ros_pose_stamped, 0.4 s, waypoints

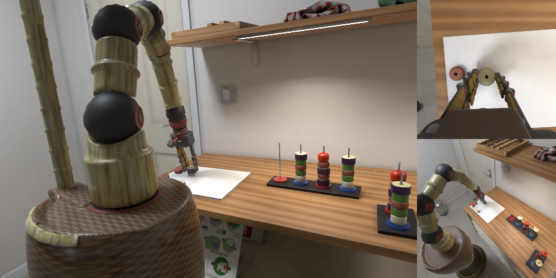R 580 326 55, 26 5 -96, 16 -99 0, 44. Base. Camera -320 -594 482, 73 65 -23, 65 -76 -8
pose: {position: {x: 0.5798, y: 0.3258, z: 0.0545}, orientation: {x: -0.988, y: -0.080, z: -0.132, w: 0.012}}
gripper: {position: 0.0441}
base: {forward: 0.0000, left: 0.0000, turn_left: 0.000}

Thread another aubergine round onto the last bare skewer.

pose: {position: {x: 0.6044, y: 0.2565, z: 0.1127}, orientation: {x: -0.988, y: -0.081, z: -0.131, w: 0.012}}
gripper: {position: 0.0438}
